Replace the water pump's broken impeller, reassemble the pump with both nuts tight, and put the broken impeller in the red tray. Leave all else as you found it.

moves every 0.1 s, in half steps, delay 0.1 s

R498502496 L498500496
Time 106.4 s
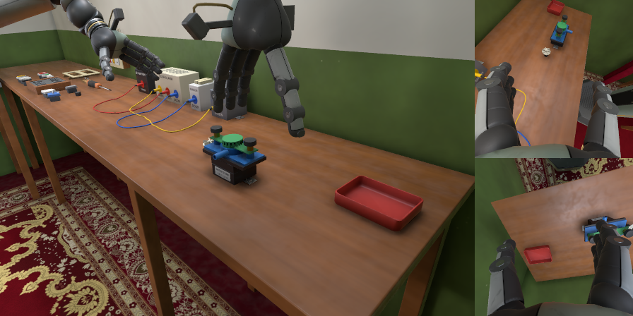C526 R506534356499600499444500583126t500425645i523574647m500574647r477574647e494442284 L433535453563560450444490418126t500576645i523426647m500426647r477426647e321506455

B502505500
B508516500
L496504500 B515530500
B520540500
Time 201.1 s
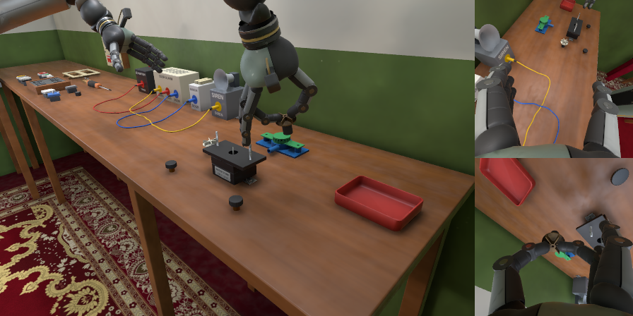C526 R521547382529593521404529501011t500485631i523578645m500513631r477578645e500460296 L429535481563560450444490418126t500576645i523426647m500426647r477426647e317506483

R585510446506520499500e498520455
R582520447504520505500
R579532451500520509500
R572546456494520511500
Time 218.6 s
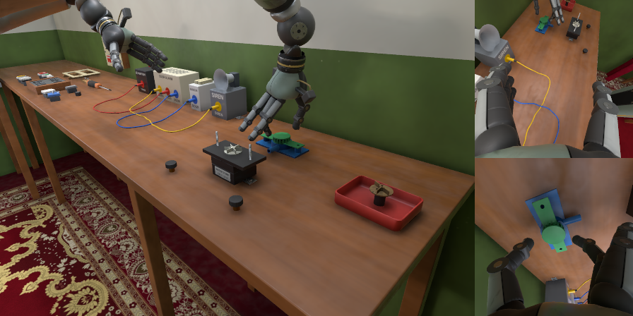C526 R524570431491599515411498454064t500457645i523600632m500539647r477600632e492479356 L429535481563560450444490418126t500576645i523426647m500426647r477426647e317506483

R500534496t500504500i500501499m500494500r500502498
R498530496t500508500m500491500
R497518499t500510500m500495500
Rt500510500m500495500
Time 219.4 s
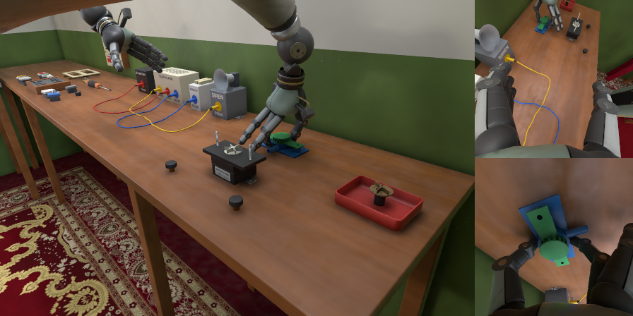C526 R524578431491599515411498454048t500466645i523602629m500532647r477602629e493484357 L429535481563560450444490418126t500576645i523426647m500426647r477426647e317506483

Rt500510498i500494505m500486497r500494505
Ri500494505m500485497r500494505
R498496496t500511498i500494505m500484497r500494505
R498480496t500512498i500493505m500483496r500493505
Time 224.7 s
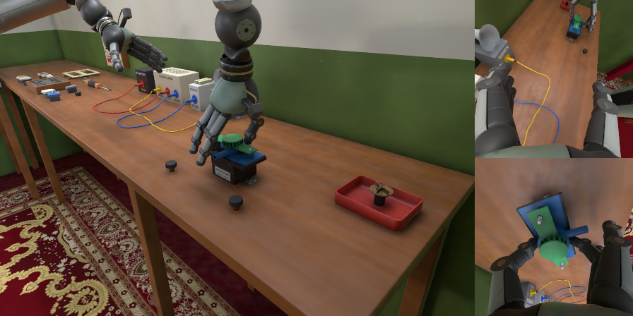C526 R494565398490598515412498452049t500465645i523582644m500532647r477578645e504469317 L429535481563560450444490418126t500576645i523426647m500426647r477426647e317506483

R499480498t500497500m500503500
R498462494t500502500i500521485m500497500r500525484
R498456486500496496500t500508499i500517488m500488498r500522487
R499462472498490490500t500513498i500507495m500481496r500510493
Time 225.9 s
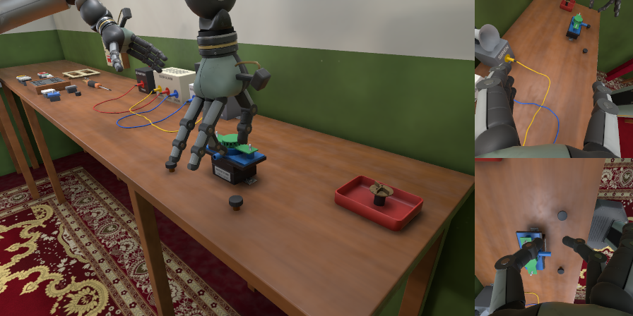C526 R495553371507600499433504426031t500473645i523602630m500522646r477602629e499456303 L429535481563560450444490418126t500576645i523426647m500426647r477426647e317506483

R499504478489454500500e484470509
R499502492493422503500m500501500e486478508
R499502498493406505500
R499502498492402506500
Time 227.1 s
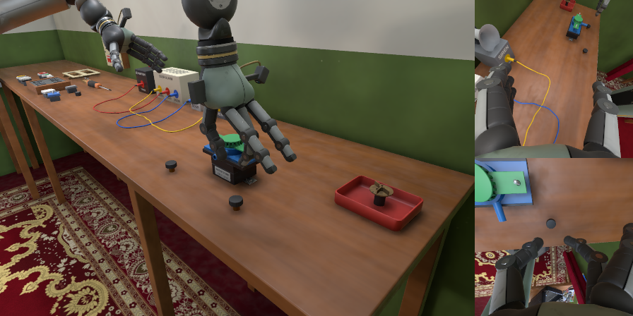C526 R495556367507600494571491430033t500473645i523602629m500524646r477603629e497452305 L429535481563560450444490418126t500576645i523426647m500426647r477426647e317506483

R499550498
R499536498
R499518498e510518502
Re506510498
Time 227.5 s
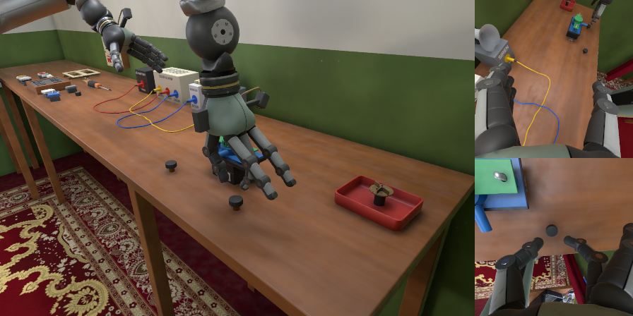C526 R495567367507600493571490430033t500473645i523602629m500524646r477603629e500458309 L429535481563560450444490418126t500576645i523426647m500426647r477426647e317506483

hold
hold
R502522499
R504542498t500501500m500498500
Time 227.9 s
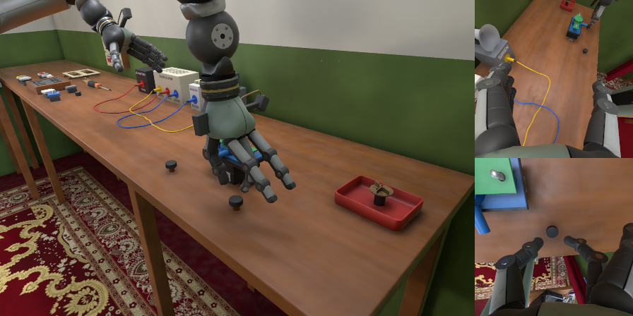C526 R495568367507600494571490430033t500473645i523602629m500524646r477603629e501459309 L429535481563560450444490418126t500576645i523426647m500426647r477426647e317506483

R504546498t500505500m500495500e515536509
R500538500t500508500e516540502
R499522498t500504500m500495500e509526500
Rt500504500m500495500
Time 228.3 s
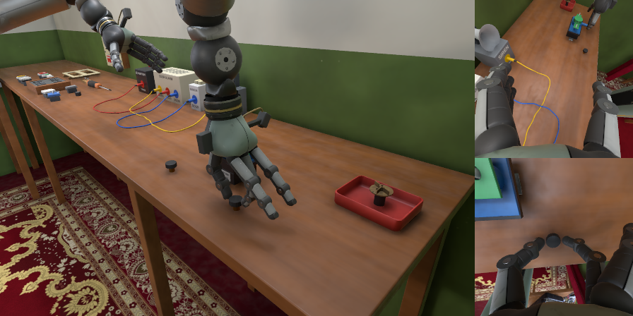C526 R495576367507600493571490430026t500477645i523602629m500521647r477603629e504466310 L429536481563560450444490418126t500576645i523426647m500426647r477426647e317506483

Rt500501500m500499500
Rt500505498i500499502m500493497r500498502
Rt500510496i500496504m500486494r500495504
Rt500513495i500494505m500481492r500494505
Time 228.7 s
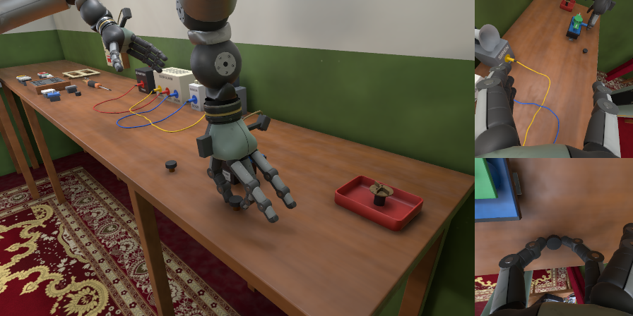C526 R495577367507600493571490430023t500479645i523602629m500519647r477603629e504467310 L429535481563560450444490418126t500576645i523426647m500426647r477426647e317506483

R499498498i500494505m500483493r500494505
R499482498500498500500i500494505m500483493r500494505
R500464500500496500500i500494505r500493505
R502444510500488500500i500493505r500493505
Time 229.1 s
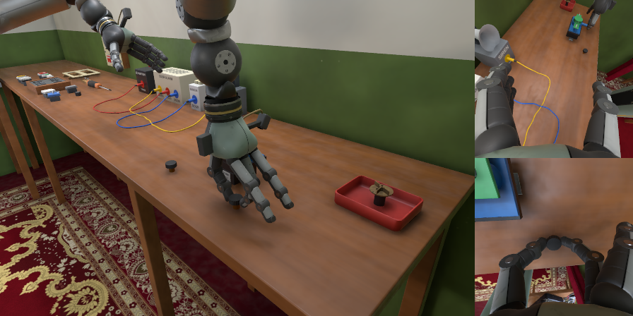C526 R495576367507600493571490430019t500480644i523596634m500517646r477596634e504466310 L429535481563560450444490418126t500576645i523426647m500426647r477426647e317506483

R508432523500482500500r500493504
R515432544500478500500r500493504
R518440557500476500500i500497502r500493504
R522454567500476500500i500496502r500493504
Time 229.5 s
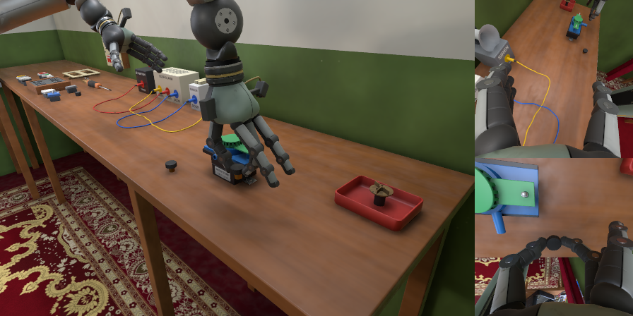C526 R497563371508600494578491438019t500480644i523589640m500517646r477588640e500459311 L429535481563560450444490418126t500576645i523426647m500426647r477426647e317506483

R522466567500478500500r500493503
R518482551500484500500
R511492535500490500500i500496502r500497501
R505498517e492492521
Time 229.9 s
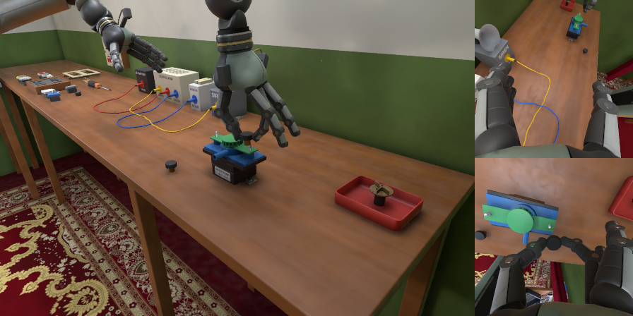C526 R502554387508600496588491453019t500480644i523585642m500517646r477579644e497455321 L429536481563560450444490418126t500576645i523426647m500426647r477426647e317506483

R502502504502498499500i500496502
hold
Ri500497501
hold
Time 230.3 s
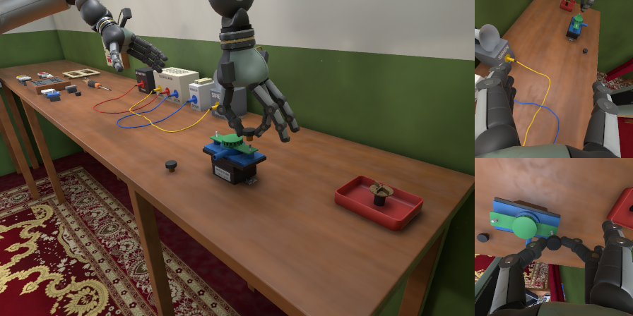C526 R503553389509600496589491455019t500480644i523581644m500517646r477578645e497454323 L429535481563560450444490418126t500576645i523426647m500426647r477426647e317506483

R500504500i500497501
R501508502
R500510500
R499512498
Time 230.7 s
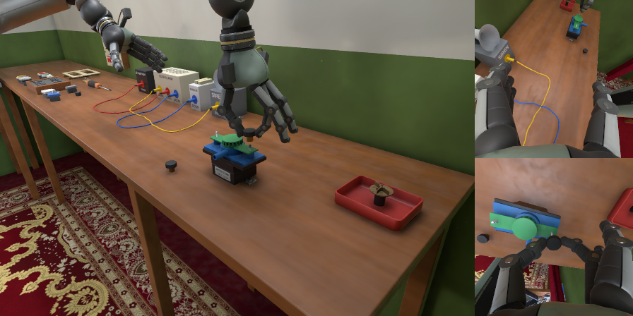C526 R503554390509600496589491455019t500480644i523578645m500517646r477578645e497454324 L429535481563560450444490418126t500576645i523426647m500426647r477426647e317506483

R498512496
R498510496
R501510497500500500500
R501510497
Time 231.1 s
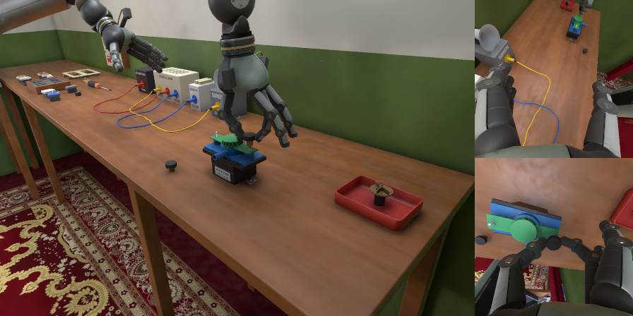C526 R503556390509600496589491455019t500480644i523578645m500517646r477578645e497456324 L429535481563560450444490418126t500576645i523426647m500426647r477426647e317506483

R499512498
R499512498
R499510498
R498500496
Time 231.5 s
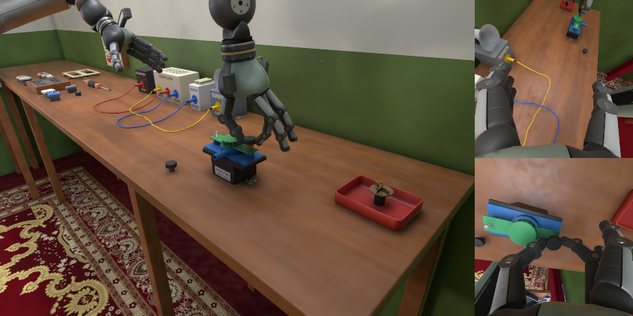C526 R503558390509600496589491455019t500480644i523578645m500517646r477578645e498457325 L429535481563560450444490418126t500576645i523426647m500426647r477426647e317506483

hold
hold
hold
hold
hold
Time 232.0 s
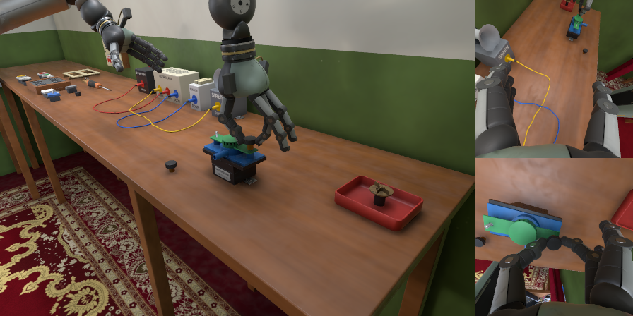C526 R503558390509600496589491455019t500481644i523578645m500518646r477578645e498457324 L429535481563560450444490418126t500576645i523426647m500426647r477426647e317506483

R501502497500544500500
R501502497500586500500
R499502498500600500500e500508520
R500502500501602502500e495498518
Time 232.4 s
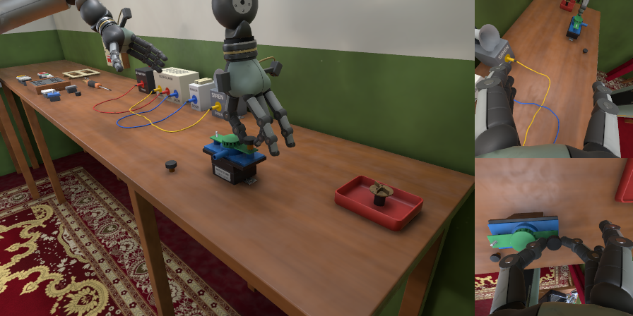C526 R503558390506600493563490423019t500481644i523578645m500518646r477578645e498459326 L429535481563560450444490418126t500576645i523426647m500426647r477426647e317506483

R500502500501602502500
R499502498500602500500e501504506
R501504497500602500500
R501502497500602500500e508514492
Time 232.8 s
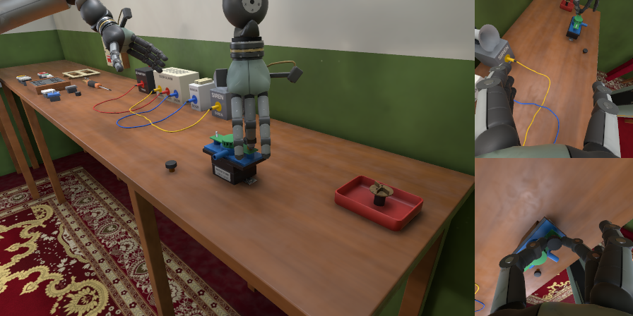C526 R503558390499599490490490401019t500481644i523578645m500518646r477578645e498459328 L429535481563560450444490418126t500576645i523426647m500426647r477426647e317506483

R499502498503602501500e504504489
R499502498502604499500
R500502500502602499500e510516483
R500502500503602501500e510516478
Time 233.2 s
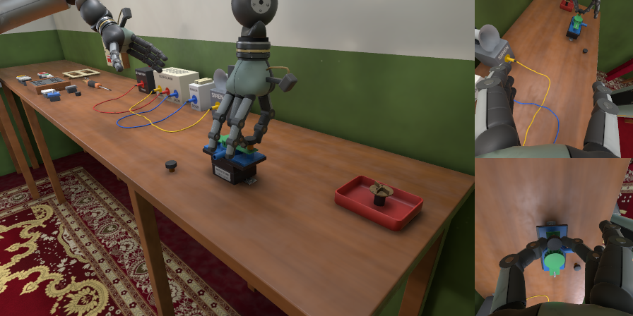C526 R503558390493600493423490436019t500481644i523578645m500518646r477578645e500461325 L429535481563560450444490418126t500576645i523426647m500426647r477426647e317506483

R500502500503602501500e506504478
R500502500500602500500
R500502500500602500500
R500502500502602499500e511522471
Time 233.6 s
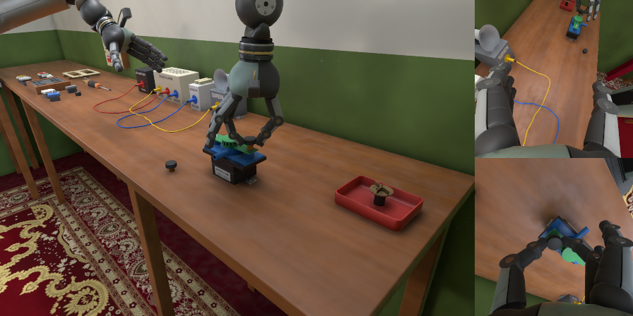C526 R503558389490600500401490508019t500481644i523578645m500518646r477578645e502464320 L429535481563560450444490418126t500576645i523426647m500426647r477426647e317506483

R500502500502600499500
R500502500502602499500e503500477
R500502500503604501500e500494480
R500502500502604499500
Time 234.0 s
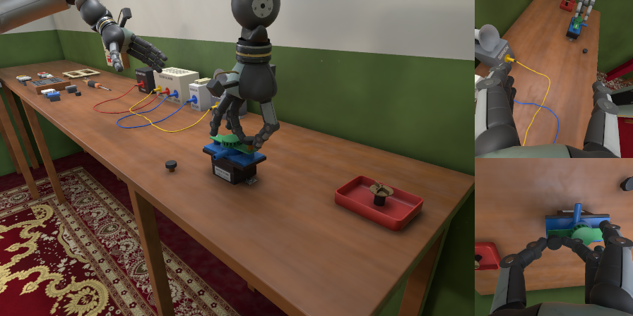C526 R503558389493600506435491575019t500481644i523578645m500518646r477578645e504467314 L429535481563560450444490418126t500576645i523426647m500426647r477426647e317506483

R503502501502602499500
R503502501502602499500e497494499
R502502499502604499500e495486504
R502502499502600499500t500508497m500486495
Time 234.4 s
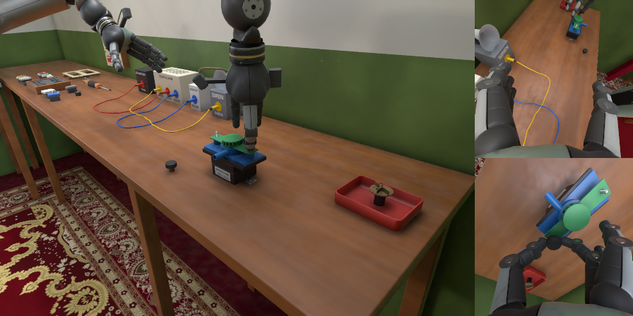C526 R503558389500600509506491599019t500481644i523578645m500518646r477578645e504468312 L429535481563560450444490418126t500576645i523426647m500426647r477426647e317506483

R503502501502580499500t500503499m500495499e498494510
R502502499502550499500t500501500m500501500e491478510
R502500499502508499500t500501500
R504500498500468500500t500500499m500501500
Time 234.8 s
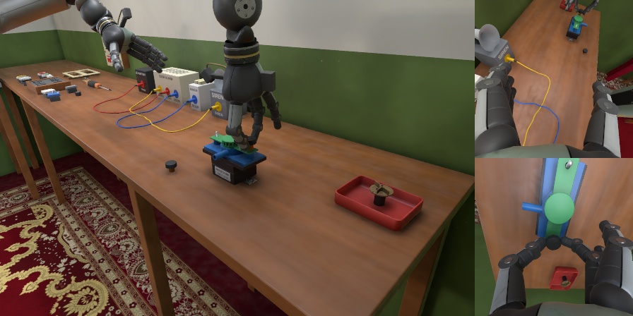C526 R503558390505600508553491584022t500479644i523578645m500519646r477578645e503465313 L429535481563560450444490418126t500576645i523426647m500426647r477426647e317506483

R503498497499430498500t500500499m500501500e496488495
R503498497501404497500t500498500m500503500
R502498499502392499500t500498500
R502498499500390500500
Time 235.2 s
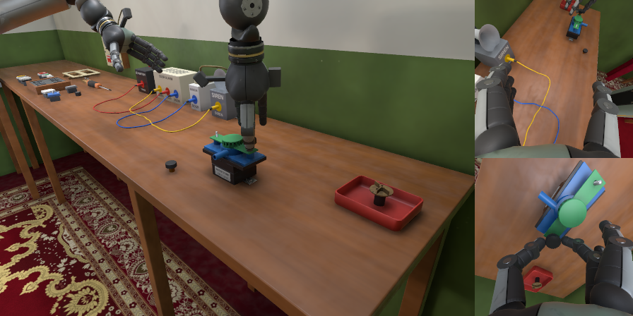C526 R503558390500600509499491600026t500477644i523578645m500521646r477578645e502463312 L429535481563560450444490418126t500576645i523426647m500426647r477426647e317506483

R501500497499392498500t500499500
R501500497499392498500t500499500i500508496m500501500r500508496
R501502497500390500500i500516491m500502500r500514493e488476527
R500502500500392500500t500498501i500517490r500514492
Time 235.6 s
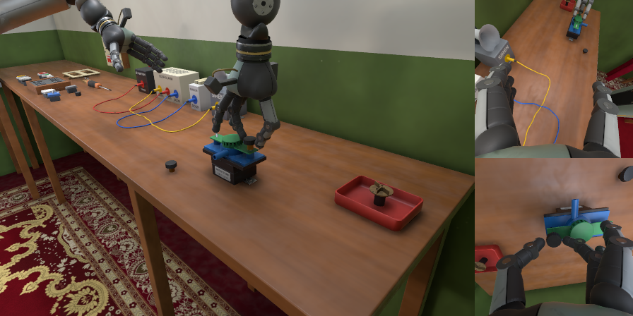C526 R503557390493600506426490567029t500476644i523581643m500522646r477582643e501461314 L429535481563560450444490418126t500576645i523426647m500426647r477426647e317506483

R500500500499394498500i500516490r500513491
R499502498499392498500i500510493m500501501r500512491
R499502498500394500500i500507494e489492531
R499502498500390500500e491496530
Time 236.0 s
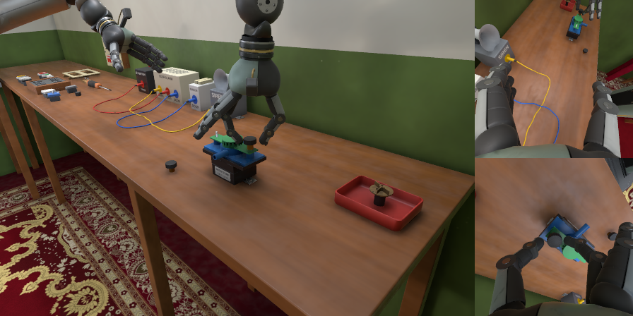C526 R503557390490600499401490493032t500474645i523600632m500524646r477599632e498456321 L429535481563560450444490418126t500576645i523426647m500426647r477426647e317506483

R499502498499390498500r500503498e493498529
R497500499499392498500
R497502499500392500500i500502498
R497500499500390500500e491492519
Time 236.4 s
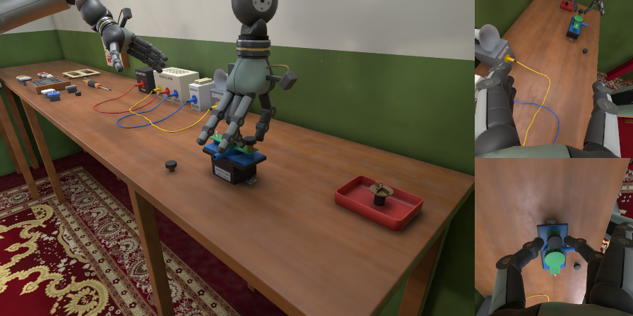C526 R503557390494600492438490422033t500474645i523598633m500524647r477602630e496455327 L429535481563560450444490418126t500576645i523426647m500426647r477426647e317506483

R497502497500392500500i500502498r500501499
R498502496500392500500e497500508
R498502496499392498500
R499502498499392498500e497496499
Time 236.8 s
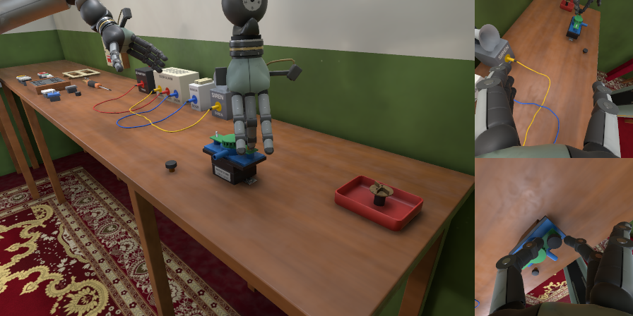C526 R503558390501600490515490402033t500474645i523596635m500524647r477601630e495453329 L429536481563560450444490418126t500576645i523426647m500426647r477426647e317506483

R497502499500392500500
R498506496500394500500t500502500i500507494m500497500e502496488
R498506496500394500500t500505500m500494500e509506481
R498506494500402500500
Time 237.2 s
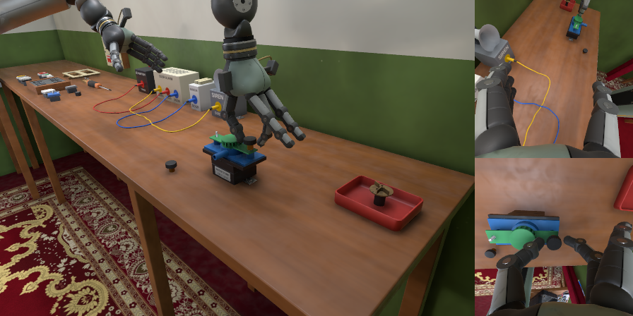C526 R503558390508600494583490444030t500476645i523597634m500523647r477601630e494452328 L429535481563560450444490418126t500576645i523426647m500426647r477426647e317506483

R498504496500438500500t500505500m500494500
Rt500501500m500498499
R501502497500498500500t500504498i500501499m500493497r500500499
Rt500508497i500498501m500486494r500498502
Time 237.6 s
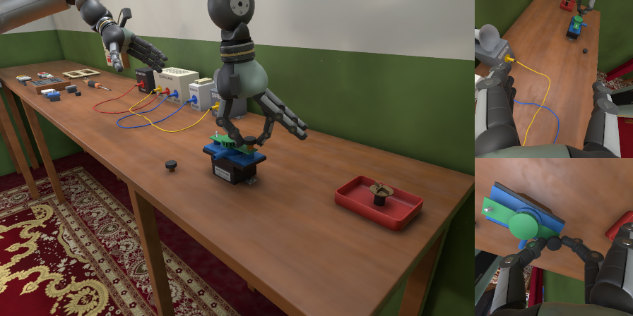C526 R503558390509600498597491479023t500479645i523601631m500519647r477601630e495452325 L429535481563560450444490418126t500576645i523426647m500426647r477426647e317506483

R501502497500508500500t500512495i500495504m500481492r500495504
R499500498502546499500i500494505m500482493r500494505
R499500498502586499500t500513495i500495504r500493505
R499500498501604502500t500512496i500496502r500493505
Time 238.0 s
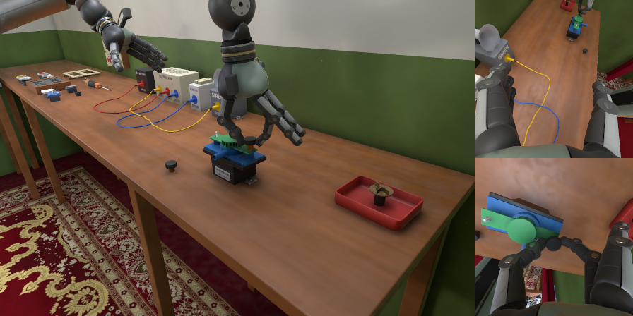C526 R503559390509600496589490456020t500480644i523593637m500517646r477595636e496453326 L429535481563560450444490418126t500576645i523426647m500426647r477426647e317506483

R499500498501608502500i500497502
R499500498500608500500i500498501m500482493r500495503
R499500498500608500500i500495503r500496503e508518508
R500500500502606499500e500502504
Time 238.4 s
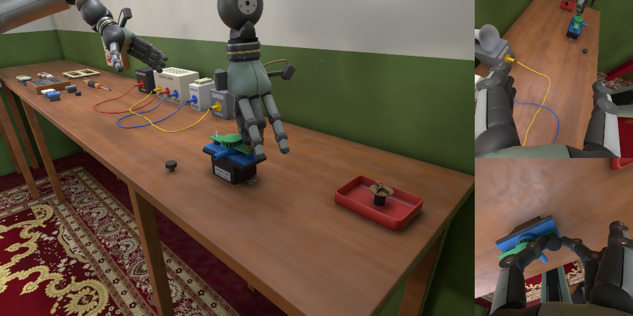C526 R503559390502600490529490405020t500480644i523589640m500518646r477588640e498459327 L429535481563560450444490418126t500576645i523426647m500426647r477426647e317506483

R500500500502606499500
R500500500503608501500i500496502r500501499e508514492
R502500499503608501500e504504489
R500500500501610502500
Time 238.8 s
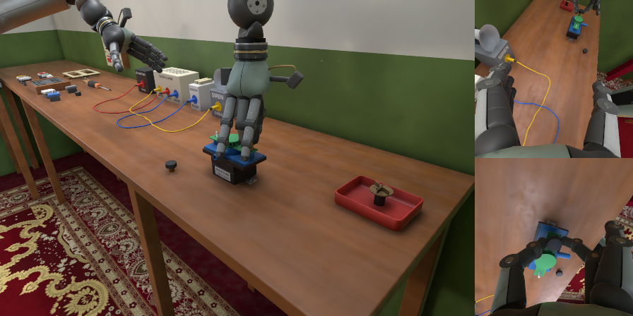C526 R503559390495600492450490414020t500481644i523584643m500518646r477586642e499461326 L429535481563560450444490418126t500576645i523426647m500426647r477426647e317506483

R500500500500608500500i500497501e511516480
R500500500502608499500e511514476
R500500500502608499500i500497501e506504473
R502500499503606501500i500497501m500481492
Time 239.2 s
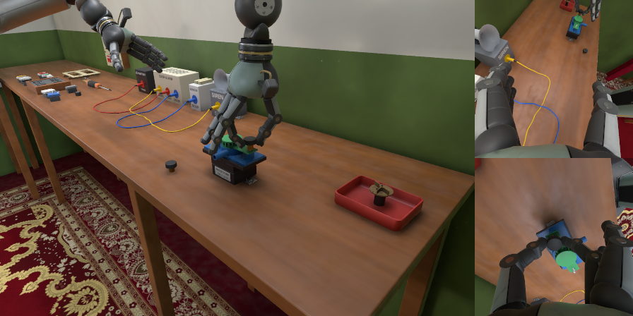C526 R503559389491600497403490477020t500481644i523580644m500518646r477584643e501464322 L429535481563560450444490418126t500576645i523426647m500426647r477426647e317506483

R502500499503608501500e511516469
R503500501502610499500
R503500501502608499500e506512478
R503500501502606499500e500498480
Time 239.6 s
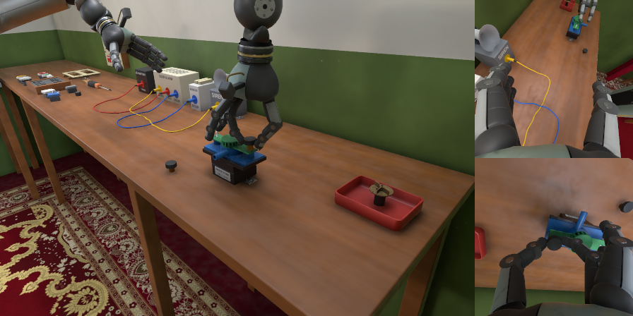C526 R503559389492600505417490556020t500481644i523578645m500518646r477584643e504467315 L429535481563560450444490418126t500576645i523426647m500426647r477426647e317506483

R503500501502608499500
R503500501502610499500e502506490
R503500501502608499500e500500496
R502500499502608499500e495486504
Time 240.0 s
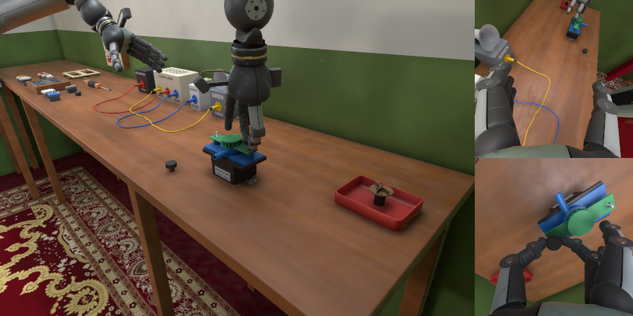C526 R503559389497600509474491596020t500480644i523578645m500517646r477584643e504469312 L429535481563560450444490418126t500576645i523426647m500426647r477426647e317506483

R502500499502604499500t500509497m500486495r500504498
R504500498502582499500t500503499m500495499r500501499
R504500498502552499500t500500499m500501500r500499500e494486511
R504498498501508497500t500500499r500499501e488468507
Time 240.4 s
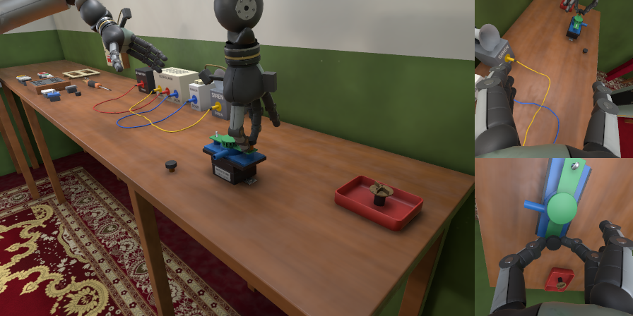C526 R503559390504600508550491586021t500479645i523578645m500518646r477585642e504468313 L429536481563560450444490418126t500576645i523426647m500426647r477426647e317506483

R501498497499468498500t500500499m500501500
R501498497500430500500m500501500
R503498497500404500500t500498500i500505498m500504500r500502499
R501498497500394500500t500497500m500505500r500503498
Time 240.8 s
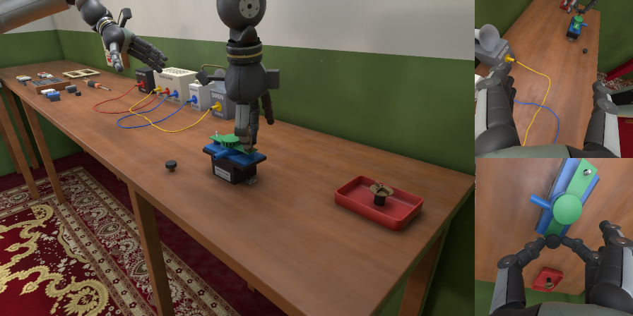C526 R503558390502600509519491598024t500477644i523578645m500519646r477585643e503464313 L429535481563560450444490418126t500576645i523426647m500426647r477426647e317506483

R499500498499392498500m500504500
R500500500499392498500i500510494r500507495e492482512
R502500499500394500500i500514492m500501500r500512491
R501500497500392500500i500515490m500501500r500511492e489478524
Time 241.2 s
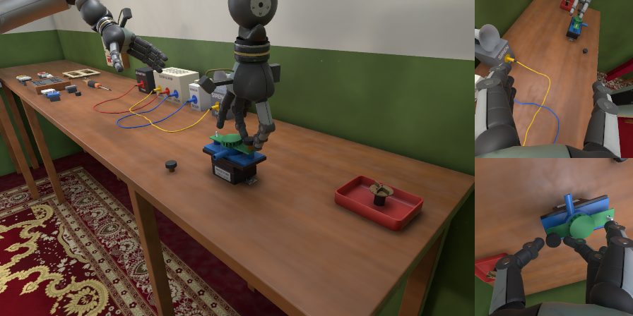C526 R503557390495600507442491581031t500475644i523587641m500523646r477587641e502462313 L429535481563560450444490418126t500576645i523426647m500426647r477426647e317506483

R499502498500390500500i500511492
R500502500499392498500i500504496r500511491
R500502500499392498500i500506494
R499500498500392500500i500504496r500507494e488488532
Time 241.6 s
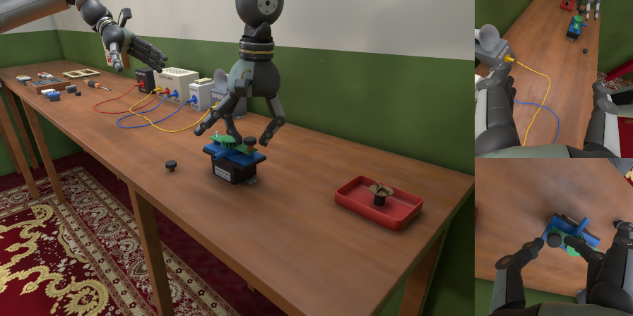C526 R503558390490600502403490522032t500474644i523598633m500524646r477595636e499458319 L429535481563560450444490418126t500576645i523426647m500426647r477426647e317506483

R499502498500392500500r500503497e491494530
R499502498499392498500e493498529
R497502499499394498500r500502498
R497502499500392500500r500504497e487488525
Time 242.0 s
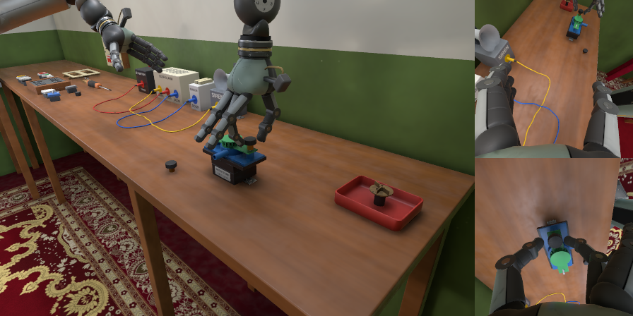C526 R503558390493600494424490436032t500474644i523602629m500524646r477600632e497456325 L429535481563560450444490418126t500576645i523426647m500426647r477426647e317506483

R497500499500394500500e492494517
R498502496499392498500r500502498
R498502496499392498500e494494507
R497500497500394500500
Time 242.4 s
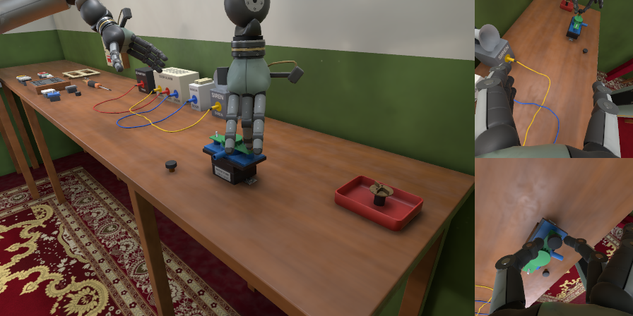C526 R503558390499600490485490402032t500474644i523602629m500524646r477603629e495453329 L429535481563560450444490418126t500576645i523426647m500426647r477426647e317506483

R497504497500394500500e502500495
R498504496500392500500
R498506496500394500500m500499500e500496489
R499504498499392498500t500503501m500495500
